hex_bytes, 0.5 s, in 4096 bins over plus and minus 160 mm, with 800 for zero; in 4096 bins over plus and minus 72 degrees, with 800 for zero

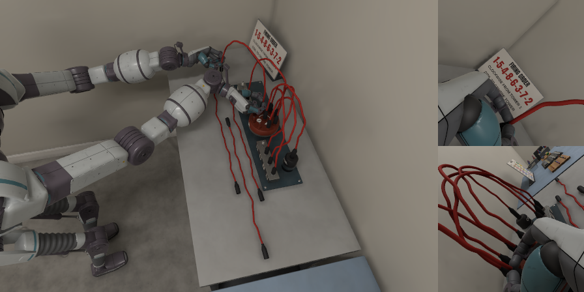R 199 907 789, 96 24 15, 12 11 -99, 0, tips 24 46 132, 27 71 135, 8 56 79. L 17 876 1000, 88 23 -41, -39 -12 -91, 0, tips 23 -46 133, 27 -72 136, 9 -56 79. Base. Camera 1835, 0 85 53, 100 0 0

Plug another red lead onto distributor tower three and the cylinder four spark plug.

86E7F0744800800800EB07D46B087B7C09458778007EE895800800800800800800FF9800800800800800800800800800800800800
